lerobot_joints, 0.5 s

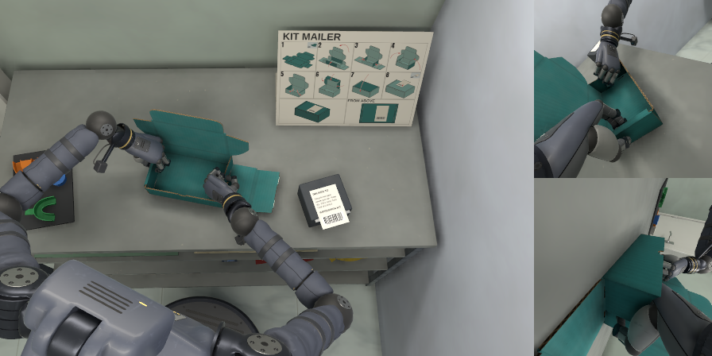R joints 30 27 -64 99 8 -29 -42, 548 12 34, 88 4 -47, -9 99 -9, 0, tips 21 35 106, 19 48 109, 7 45 63, -10 43 56, -22 42 50. L joints 40 45 -47 88 86 -72 -59, 511 212 44, 0 4 -100, -11 99 4, 3, tips 15 -39 123, 23 -57 123, 6 -58 122, -10 -43 56, -22 -41 51. Torso joints 774. Base. Camera 80 -228 1314, 35 8 -93, 26 -97 1
{"right_j1.pos": 30.2, "right_j2.pos": 27.2, "right_j3.pos": -64.5, "right_j4.pos": 98.9, "right_j5.pos": 8.3, "right_j6.pos": -28.7, "right_j7.pos": -42.3, "right_grip.pos": 0, "right_thumb_x.pos": 20.6, "right_thumb_y.pos": 35.1, "right_thumb_z.pos": 106.2, "right_index_x.pos": 19.5, "right_index_y.pos": 48.4, "right_index_z.pos": 108.6, "right_middle_x.pos": 6.6, "right_middle_y.pos": 45.3, "right_middle_z.pos": 62.6, "right_ring_x.pos": -10.0, "right_ring_y.pos": 42.5, "right_ring_z.pos": 55.7, "right_little_x.pos": -21.9, "right_little_y.pos": 42.0, "right_little_z.pos": 50.5, "left_j1.pos": 40.0, "left_j2.pos": 44.6, "left_j3.pos": -46.9, "left_j4.pos": 87.5, "left_j5.pos": 85.8, "left_j6.pos": -71.7, "left_j7.pos": -59.2, "left_grip.pos": 3, "left_thumb_x.pos": 15.3, "left_thumb_y.pos": -39.4, "left_thumb_z.pos": 122.6, "left_index_x.pos": 23.3, "left_index_y.pos": -56.9, "left_index_z.pos": 123.3, "left_middle_x.pos": 6.4, "left_middle_y.pos": -57.8, "left_middle_z.pos": 121.6, "left_ring_x.pos": -10.4, "left_ring_y.pos": -42.7, "left_ring_z.pos": 56.1, "left_little_x.pos": -21.9, "left_little_y.pos": -41.4, "left_little_z.pos": 51.1, "t1.pos": 774.4, "forward.pos": 0.0, "left.pos": 0.0, "turn_left.pos": 0.0}

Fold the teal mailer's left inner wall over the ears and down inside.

{"right_j1.pos": 29.7, "right_j2.pos": 26.9, "right_j3.pos": -64.4, "right_j4.pos": 97.6, "right_j5.pos": 7.2, "right_j6.pos": -26.7, "right_j7.pos": -42.6, "right_grip.pos": 0, "right_thumb_x.pos": 20.6, "right_thumb_y.pos": 53.1, "right_thumb_z.pos": 93.2, "right_index_x.pos": 24.1, "right_index_y.pos": 29.2, "right_index_z.pos": 90.4, "right_middle_x.pos": 6.6, "right_middle_y.pos": 44.5, "right_middle_z.pos": 62.9, "right_ring_x.pos": -10.3, "right_ring_y.pos": 41.9, "right_ring_z.pos": 56.0, "right_little_x.pos": -21.4, "right_little_y.pos": 41.5, "right_little_z.pos": 50.7, "left_j1.pos": 39.9, "left_j2.pos": 42.8, "left_j3.pos": -48.0, "left_j4.pos": 84.5, "left_j5.pos": 84.7, "left_j6.pos": -71.2, "left_j7.pos": -60.3, "left_grip.pos": 0, "left_thumb_x.pos": 20.0, "left_thumb_y.pos": -70.6, "left_thumb_z.pos": 106.6, "left_index_x.pos": 21.0, "left_index_y.pos": -45.1, "left_index_z.pos": 118.8, "left_middle_x.pos": 5.4, "left_middle_y.pos": -48.8, "left_middle_z.pos": 118.6, "left_ring_x.pos": -10.7, "left_ring_y.pos": -42.4, "left_ring_z.pos": 56.3, "left_little_x.pos": -21.3, "left_little_y.pos": -40.9, "left_little_z.pos": 51.4, "t1.pos": 772.9, "forward.pos": 0.0, "left.pos": 0.0, "turn_left.pos": 0.0}
